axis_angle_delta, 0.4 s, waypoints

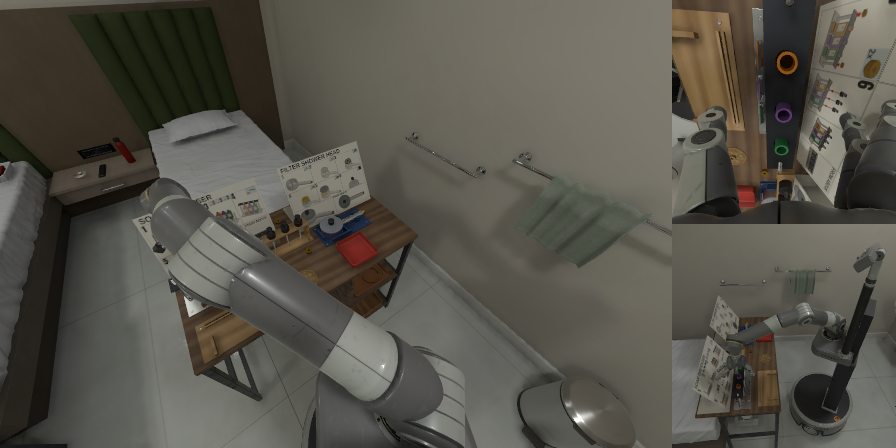R 504 538 154, 2 0 -100, 87 49 2, 152, tips 0 -92 177, 30 123 158, 0 90 178, -30 124 158. Base. Camera 19 150 823, 67 -6 -74, -8 -100 0

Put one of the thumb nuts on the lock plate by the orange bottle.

position: 1.9 -2.2 1.5; rotation: 0.40 0.18 -0.90 6.6; thumb: 0.0 -0.1 0.0; index: 0.0 0.2 -0.1; middle: 0.0 0.0 0.0; ring: 0.0 0.0 0.0
base: 0.0 0.0 0.0
